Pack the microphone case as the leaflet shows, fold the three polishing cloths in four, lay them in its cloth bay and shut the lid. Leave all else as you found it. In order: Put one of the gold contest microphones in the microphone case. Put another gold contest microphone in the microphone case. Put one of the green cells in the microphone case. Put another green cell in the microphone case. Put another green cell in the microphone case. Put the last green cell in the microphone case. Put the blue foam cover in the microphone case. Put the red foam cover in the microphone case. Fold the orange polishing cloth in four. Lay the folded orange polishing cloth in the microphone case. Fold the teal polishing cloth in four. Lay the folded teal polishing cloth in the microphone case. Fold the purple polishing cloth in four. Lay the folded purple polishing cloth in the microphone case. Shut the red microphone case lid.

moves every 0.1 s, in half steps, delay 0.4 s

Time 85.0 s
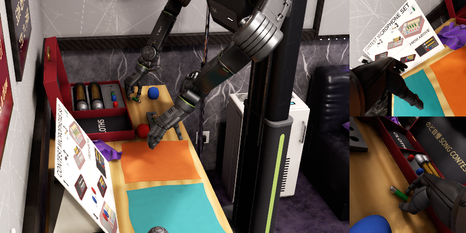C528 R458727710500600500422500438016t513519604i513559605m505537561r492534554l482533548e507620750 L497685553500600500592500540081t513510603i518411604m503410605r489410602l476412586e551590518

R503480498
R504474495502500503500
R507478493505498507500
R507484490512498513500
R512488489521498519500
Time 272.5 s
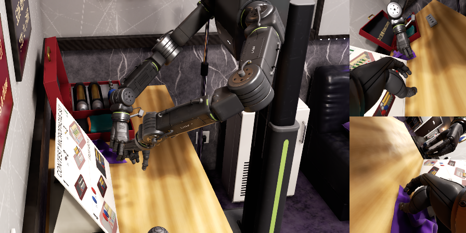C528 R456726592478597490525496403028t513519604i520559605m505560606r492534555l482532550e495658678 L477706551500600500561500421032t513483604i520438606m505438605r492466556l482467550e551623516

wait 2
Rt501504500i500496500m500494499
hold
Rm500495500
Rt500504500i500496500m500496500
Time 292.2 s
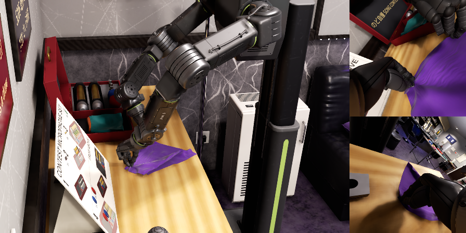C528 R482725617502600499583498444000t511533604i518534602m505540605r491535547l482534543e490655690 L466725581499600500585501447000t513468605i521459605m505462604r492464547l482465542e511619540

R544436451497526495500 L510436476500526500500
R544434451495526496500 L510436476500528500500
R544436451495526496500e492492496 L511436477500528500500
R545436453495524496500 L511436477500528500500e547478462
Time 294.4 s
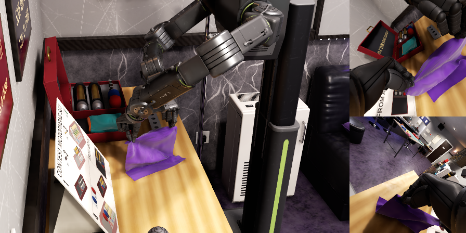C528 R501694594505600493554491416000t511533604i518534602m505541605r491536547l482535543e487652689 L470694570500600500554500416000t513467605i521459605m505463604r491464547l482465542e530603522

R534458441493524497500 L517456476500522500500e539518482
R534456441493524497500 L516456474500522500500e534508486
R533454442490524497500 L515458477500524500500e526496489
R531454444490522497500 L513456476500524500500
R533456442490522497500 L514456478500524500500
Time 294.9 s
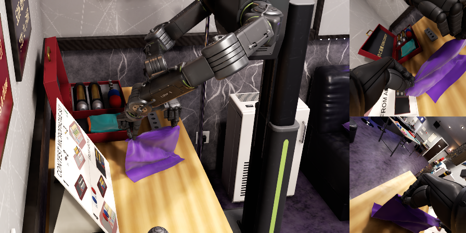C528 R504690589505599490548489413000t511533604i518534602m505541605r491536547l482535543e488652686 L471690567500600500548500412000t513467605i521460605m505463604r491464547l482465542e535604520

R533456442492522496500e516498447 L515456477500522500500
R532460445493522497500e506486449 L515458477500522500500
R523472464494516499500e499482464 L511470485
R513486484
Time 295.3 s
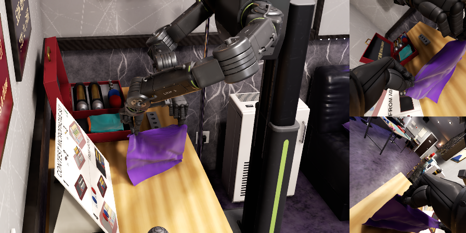C528 R510683577505599485534484407000t510533604i518534602m505541605r491536547l482535543e490653678 L473683562500600500535500406000t513467605i521460605m505463604r491464547l482465542e540604517

hold
R502498503 L500498503
hold
hold
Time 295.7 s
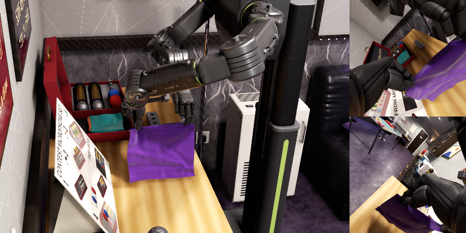C528 R514676567505598481522480405000t510533604i518533602m505541606r491536547l482535543e491651669 L476676558499600500523500403000t513467605i521460605m505463604r491464547l482465542e543603516

hold
hold
hold
hold
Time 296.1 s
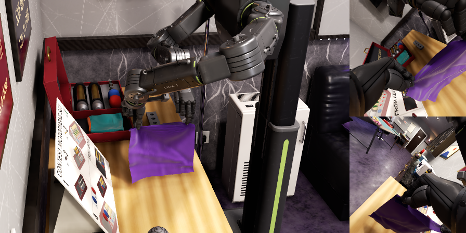C528 R515675567504598480521479405000t510533604i518533602m505541606r491536547l482535543e491651669 L475675558500600500522500403000t513467605i521460605m505463604r491464547l482465542e543603516

hold
hold
hold
hold
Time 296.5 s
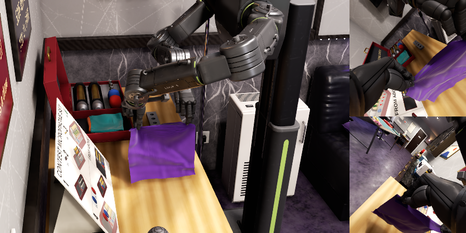C528 R515676567504598480521479405000t510533604i518533602m505541606r491536547l482535543e491651669 L476675558500600500522500403000t513467605i521459605m505463604r491464547l482465542e543603516

hold
hold
hold
hold
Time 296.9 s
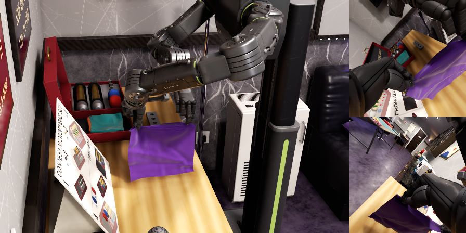C528 R515676567504598480521479405000t510533604i518533602m505541606r491536547l482535543e491651669 L475675558500600500522500403000t513467605i521459605m505463604r491464547l482465542e543603516

hold
hold
hold
hold
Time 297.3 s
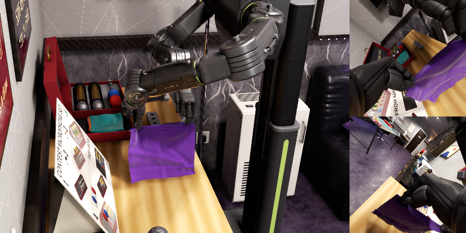C528 R515676567504598480521479405000t510533604i518533602m505541606r491536547l482535543e491651669 L475675558500600500522500403000t513467605i521459605m505463604r491464547l482465542e543603516

hold
hold
hold
hold
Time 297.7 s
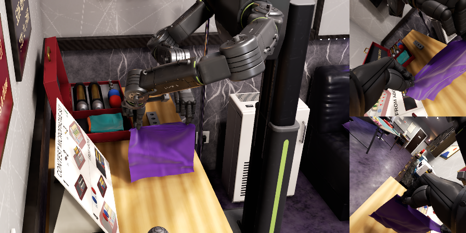C528 R515676567504598480521479405000t510533604i518533602m505541606r491536547l482535543e491651669 L475675558500600500522500403000t513467605i521459605m505463604r491464547l482465542e543603516

hold
hold
hold
hold
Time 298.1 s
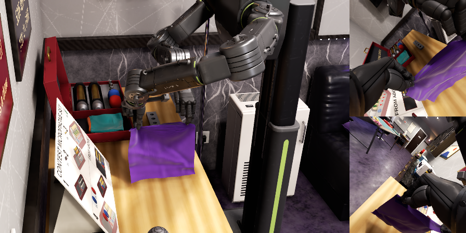C528 R515676567504598480521479405000t510533604i518533602m505541606r491536547l482535543e491651669 L475675558500600500522500403000t513467605i521459605m505463604r491464547l482465542e543603516

hold
hold
hold
hold
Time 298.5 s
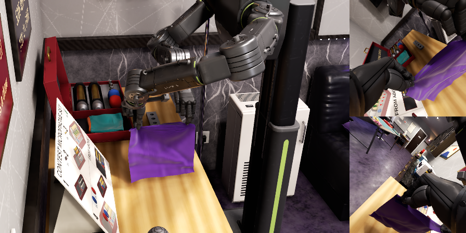C528 R515676567504598480521479405000t510533604i518533602m505541606r491536547l482535543e491651669 L475675558500600500522500403000t513467605i521459605m505463604r491464547l482465542e543603516

R498510518502500499500 L498510518
R496522535503500500500 L494522533
R494532546506500501500 L492532547
R493534549506500501500 L492534550
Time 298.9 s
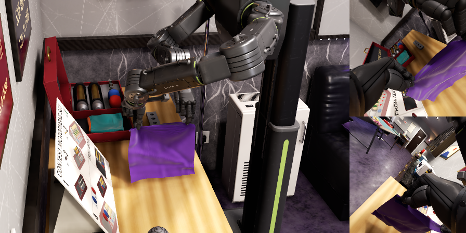C528 R515676567504598480521479405000t510533604i518533602m505541606r491536547l482535543e491651669 L475675558500600500522500403000t513467605i521459605m505463604r491464547l482465542e543603516

R493536545506500501500 L492534547
R493538542506500501500 L491536543
R493540542506500501500 L492538540
R493540542506500501500 L493540542e464514518
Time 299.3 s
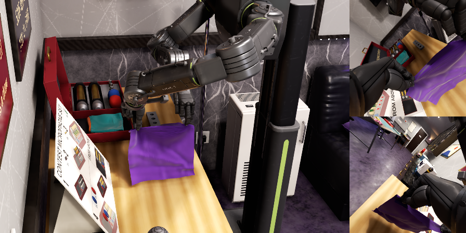C528 R514679571504598481521481404000t510533604i518533602m505541606r491536547l482535543e491652673 L475679562500600500522500403000t513467605i521459605m505463604r491464547l482465542e540604517

R493540542 L493540542
R493540542504500502500 L491538543
R493540542504500502500 L491538543
R493540542506500501500 L493538542
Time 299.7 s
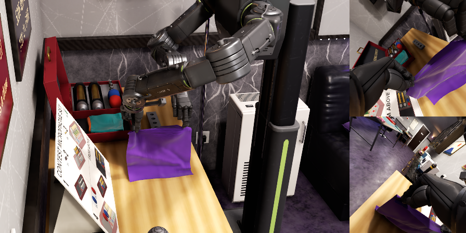C528 R512686579504599485521484404000t510533604i518533602m505541606r491536547l482535543e491654680 L473685570500600500522500403000t513467605i521459605m505463604r491464547l482465542e535607520

R493540542506500501500 L493538542
R493540542 L493538542
R493538542504500502500 L491540543
R493538542506500501500 L492540540e466524529
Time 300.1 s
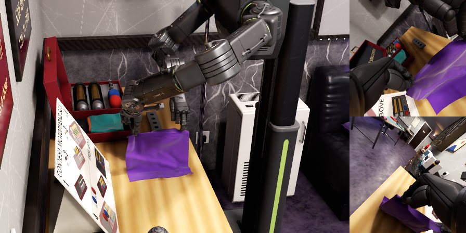C528 R511693586503599487522487403000t510533604i518533602m505541606r491536547l482535543e492656687 L471693577500600500522500403000t513467605i521459605m505463604r491464547l482465542e529610523

R493540542 L493540542e463520531
R492540540506500501500 L492538540e466524532
R492540540 L493538542
R495538541506500501500 L491538543
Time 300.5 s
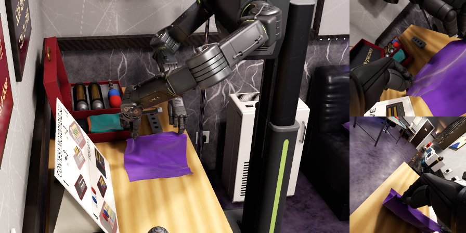C528 R509700593502599490522489403000t510533604i518533602m505541606r491536547l482535543e493657693 L470700584500600500522500403000t513467605i521460605m505463604r491464547l482465542e524614528

R495540541 L493538542
R493540542504500502500 L493540542
R493540542504500502500 L492538540
R493540539506500501500 L492538540
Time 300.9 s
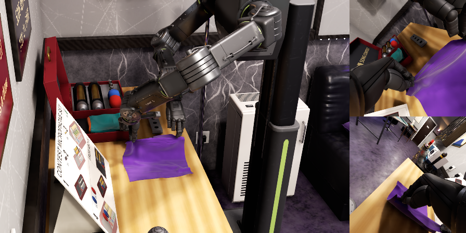C528 R508707600502600493522492403000t510533604i518533602m505541606r491536547l482535543e493658699 L468707591500600500522500403000t513467605i521460605m505463604r491464547l482465542e518618533

R494538536 L494536536
R495534531503500500500 L495534531
R495532528503500500500 L494532526
R497530524 L496528525
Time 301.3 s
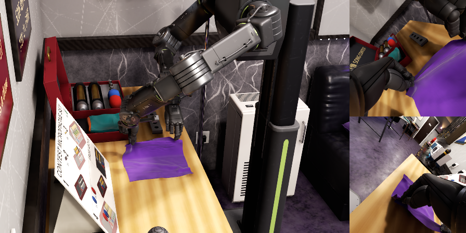C528 R506714607501600495522495403000t510533604i518533602m505541606r491536547l482535543e495659704 L467714598500600500522500403000t513467605i521459605m505463604r491464547l482465542e514624539

R499520516503500500500 L497520517
hold
hold
hold
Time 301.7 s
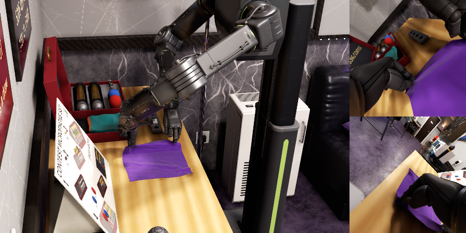C528 R505721613501600497522497402000t510533604i518533602m505541606r491536547l482535543e496659708 L466721604500600500522500403000t513467605i521459605m505463604r491464547l482465542e512629544

R502504503 L502504503
R502510506 L501510504
R500516507 L500514507e496514515
R500516507t506528486i497493496 L500514507e494514516
R500512507t505521491i499497499m499489494r500500501l500500501 L500510507t502477489i496510495m499507495r500500501l500500501e495508513
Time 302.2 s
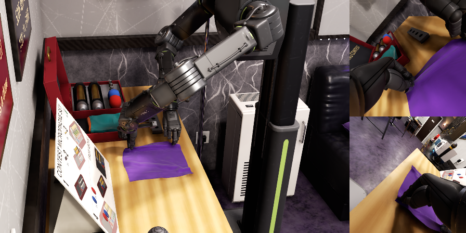C528 R505724615501600499522499402000t510533604i518533602m505541606r491536547l482535543e496659708 L465724606500600500522500403000t513467605i521459605m505463604r491464547l482465542e511632547

R500506507t503510497i501504501m500497497r500498505l500499502 L499504506t501488496i498502498m500499499r500501503l501501503
R500502507t502496500i503516503m500508499r500498507l501498506 L500502507t500503500i499493500m500488501r500502507l501502506
R500500507t502497502i501510503m501506501r500499506l500499504 L500502507t499499500i497496500m500493501r500501504l500501504
R500500507t502491501i501512501m500510500 L500502507t499506500i498492500m500488502
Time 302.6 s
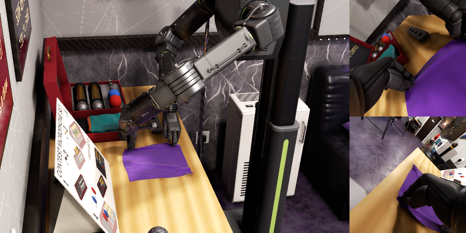C528 R504726615501600499522498402000t510533604i518533602m505541606r491536547l482535543e497659709 L465726607500600500522500403000t513467605i521459605m505463604r491464547l482465542e511633548

R500500507t501496501i500509501m500504501r500500502l500500501 L500500507i498493500m500494501r500500502l500500501
R500502507t501489500i500516500m500508500l500500501 L500502507t499511500i498487500m500488501
R499500506t500496500i500511500m500501500 L500500507t499507500i498492500m500493500l500500501
R497500507t500491500i499515500m500506500r500500501l500500501 L500500507t499512500i499488500m500488500r500500502l500500501
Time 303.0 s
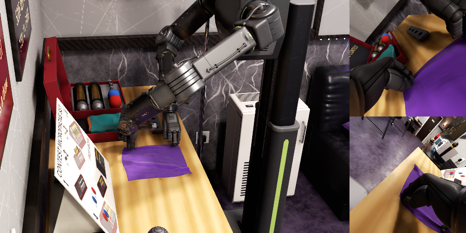C528 R504727616501600499522499402000t511534604i520542604m505546605r492534553l482533548e497659709 L465727608500600500522500403000t513467604i521456605m505455604r491466552l482467547e510634549

R499500506t500491500i499513500m500507500 L500500507t500511500i499491500m501490500
R499500506t500491500m500507500l501499501 Lt500510500i500492500m501491501l501500501
Rt500493500i500506500m500505500 Lt501500500i501496500m500497500
R501492502 L503492500t501487498i502505500m500506499r500500499l501500500
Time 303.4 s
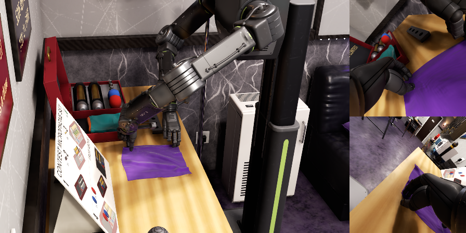C528 R504727618501600499522498402014t513526604i519553604m505553605r492534555l482534549e497659710 L464727609500600500522500403016t512474604i518445604m505446605r491466554l482467548e510634550

R503482500t500502500i501504501m500501500 L503482500t502478495i501510499m499511497r500500497l500500498
R503474500t501514498i501496501m500494499r500500498l500500499 L503474500t503473492i500514498m499514497l500500498
R503474500t502525493i500489499m499489496l500500498 L503474500t500508502i501499501m500499502r500500501l500501501
R501482502t500499500i501496500m500499500r500499500l500500501 L503480500i501496502r500500502l500500501
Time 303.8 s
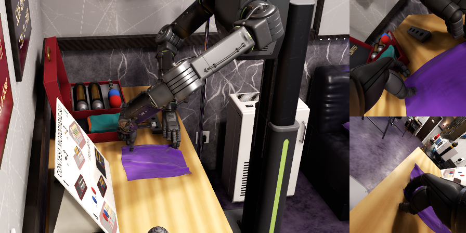C528 R504727619501600499522498402032t513518604i518565604m505560605r492534556l482533550e497659711 L464727610500600500522500403034t512483604i518436604m506436605r491466556l482467549e509634551

Rt499491502i501496500r500500501l500500501 L503490500t498519505
Ll500500501
Ri500498501 Lm500499500
hold
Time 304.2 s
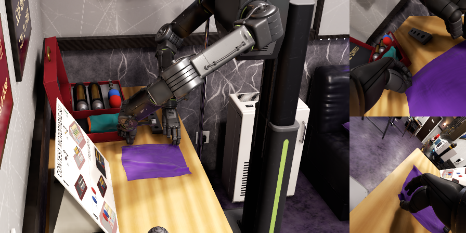C528 R504723619501600499522499402018t514529603i519562605m505556604r492534554l482533549e497658712 L464723610500600500522500403001t514461599i519447604m505448603r491466554l482467548e509631549

R502498496t500498500i500502500m500502500 L502498499t500502500i500499500m500498500
R507498478t500498500 L502498479t500502500i500498500
R511498457t500498500i500502500m500502500 L504498458t500502500m500498500
R515500442t500497500i500502500m500503500 L507498441t500503500i500497500m500497500
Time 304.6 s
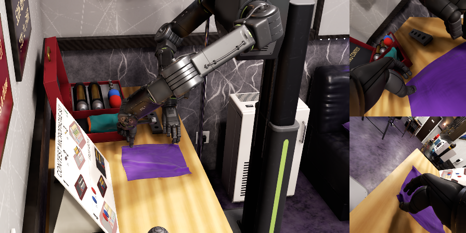C528 R504722619501600499522499402026t512520604i520559605m505559605r492534555l482533550e496657712 L464722610500600500522500403026t512480604i520441606m505441606r491466555l482467550e509630549

R516498437t500497500i500502500 L508500435i500498500m500498500e527504469
R516498437t500496500i500503500m500503500 L507500434t500504500i500497500m500497500e525502470
R515498438 L507500434t500502500
R515498438t500496500i500504500m500504500e500508438 L506498437t500504500i500496500m500496500
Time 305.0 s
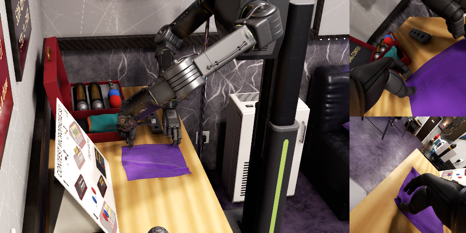C528 R505722614501600499522499402030t512518604i520561605m505561605r492534555l482533550e496658709 L464722605500600500522500403030t512482604i520439606m505439606r491466555l482467550e510630547

R514498441e501504440 L507498441
R511498460m500502500 L505500459
hold
L502498496
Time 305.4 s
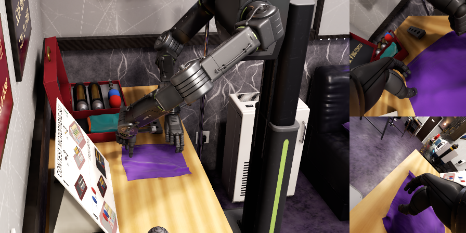C528 R507722603501600499522499402037t512514604i520564605m505564605r492534555l482533550e497661699 L465722593500600500522500403036t512485604i520436606m505436606r491466555l482467550e515631541

hold
hold
R499510498 L496508505
R496518498 L493518507
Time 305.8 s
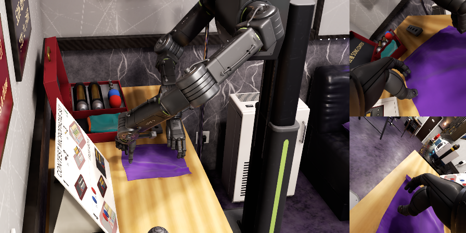C528 R508722596501600499522499402042t512512604i520566605m505567605r492534555l482533550e497662691 L466722586500600500522500403041t512488604i520433606m505433606r491466555l482467550e519631537

R497520500 L494520509
R498518501 L496516505500500500500
R501514502 L500512503
R501514502 L502512503
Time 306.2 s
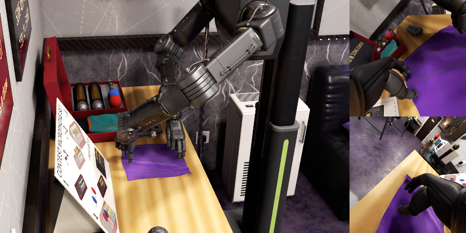C528 R508723596501600499522499402042t512512604i520567605m505567605r492534555l482533550e497662691 L465723587500600500522500403042t512488604i520433606m505433606r491466555l482467550e519631537

hold
hold
R502504503t501500500 Lm500499500
Lt501500500
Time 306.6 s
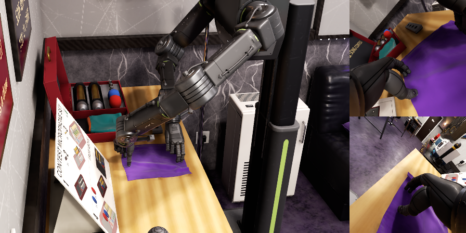C528 R507726596501600499522499402042t512512604i520567605m505567605r492534555l482533550e498663690 L464726587500600500522500402042t512488604i520433606m505433606r491466555l482467550e518634540

hold
Li500499499
R501504502497500500500 L503504500500500500500
Rt501503500i500497500m500497500 Lt501497501i500503500m500502501
Rt501505500i500495500m500495500 Lt501495500i500504500m500504500
Li500504500m500505500
Ri500495500m500495500 L502506499t501495500i500505500m500505500
